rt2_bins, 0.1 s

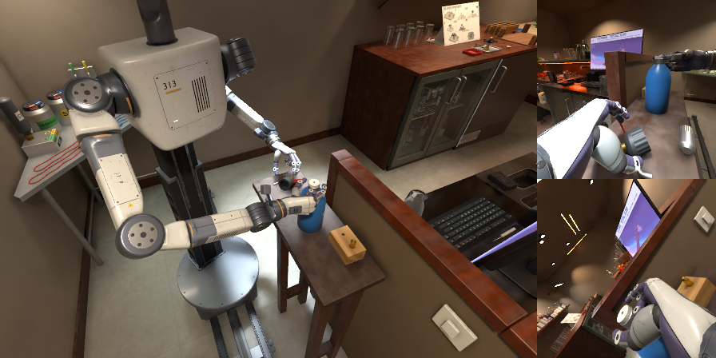R 421 222 209, -34 94 0, 94 34 0, 33, tips 14 14 124, 15 80 125, 6 43 74, -10 41 64, -22 40 56. L 200 320 67, 50 -47 -73, -85 -40 -33, 70, tips 15 -5 124, 24 -89 125, 6 -89 125, -10 -40 67, -21 -39 60. Base. Camera 812 -323 820, -56 50 -66, 68 73 -3

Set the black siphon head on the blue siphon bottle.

0 128 128 128 128 128 128 166 128 128 128 128 128 128 128 128 128 128 127 129 129 128 129 128 128 128 128 128 128 69 128 128 128 128 128 128 128 128 128 128 128 128 128 128 128 128 128 128
